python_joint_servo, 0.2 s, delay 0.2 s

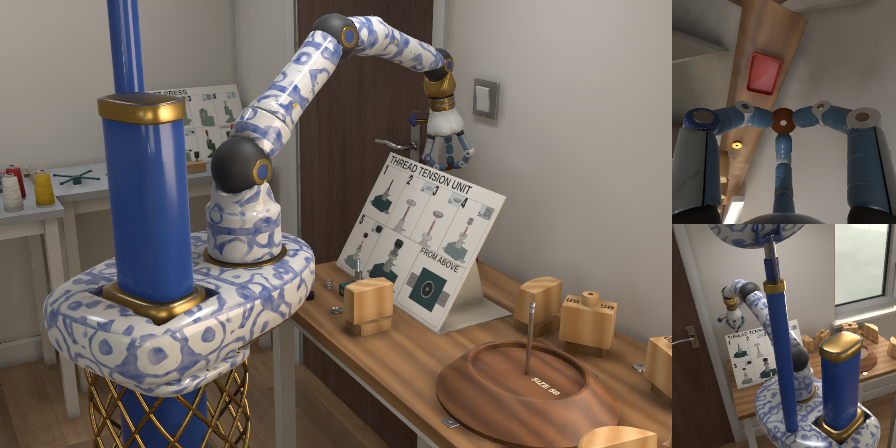R joints 2 45 -11 66 4 59 23, 675 -101 229, 16 -10 -98, 82 -54 19, 22, tips 0 -20 133, 17 9 133, -15 8 132. Torso joints 585. Base. Camera -982 -992 719, 76 57 -32, 60 -80 0
arm.servo_j([0.026, 0.791, -0.193, 1.152, 0.071, 1.030, 0.395])
arm.gripper.move(0.022)
arm.move_thumb(0.000, -0.020, 0.133)
arm.move_index(0.017, 0.009, 0.133)
arm.move_middle(-0.015, 0.008, 0.132)
torso.move(0.585)
base.move(0.000, 0.000, 0.000)

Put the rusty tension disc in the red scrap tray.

arm.servo_j([0.061, 0.875, -0.171, 1.227, 0.092, 0.905, 0.364])
arm.gripper.move(0.007)
arm.move_thumb(0.000, -0.017, 0.131)
arm.move_index(0.012, 0.006, 0.130)
arm.move_middle(-0.012, 0.006, 0.131)
